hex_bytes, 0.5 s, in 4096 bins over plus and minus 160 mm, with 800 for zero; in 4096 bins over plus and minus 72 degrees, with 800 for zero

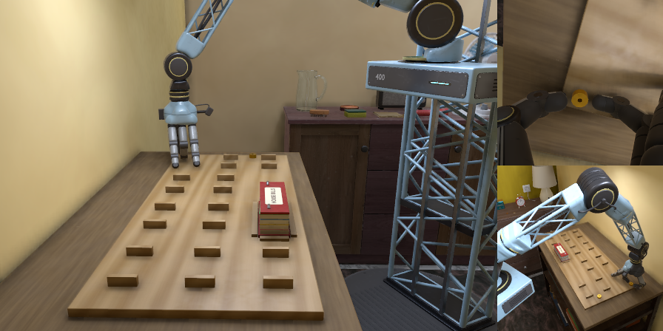R -209 349 1285, 1 100 1, 23 1 -97, 33, tips 0 -29 158, 30 122 159, 0 26 159, -30 122 159. Base. Camera 367, 0 28 96, 100 0 0

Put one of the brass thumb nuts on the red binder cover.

800800800800800800D9280083880E8007F280D8007D2808800800800800800800
